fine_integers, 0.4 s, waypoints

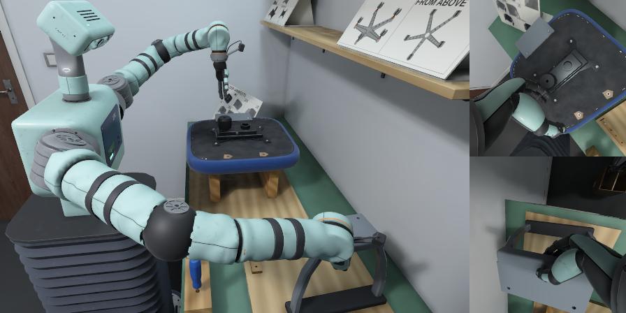R 669 -321 243, 63 74 -24, -10 -23 -97, 18, tips 13 28 104, 19 59 105, 3 58 103. L 440 269 453, 6 -67 -74, 7 -73 68, 52, tips 12 -7 104, 18 -72 105, 3 -71 105. Base. Camera 329 -790 767, 12 87 -48, 99 -14 0
66906,-32133,24293,-17603,5743,-5421,1834,1282,2768,10362,1924,5901,10467,301,5824,10338,43993,26893,45265,23959,1070,416,5174,1247,-710,10425,1796,-7174,10522,296,-7115,10497,0,0,0

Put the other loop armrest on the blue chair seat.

66901,-32152,24990,-17547,5798,-5338,334,1484,5261,9283,1847,4541,10056,369,4547,9733,44011,26868,45267,23954,1070,415,5162,1243,-721,10426,1841,-7214,10494,294,-7115,10501,-3,-7,-1
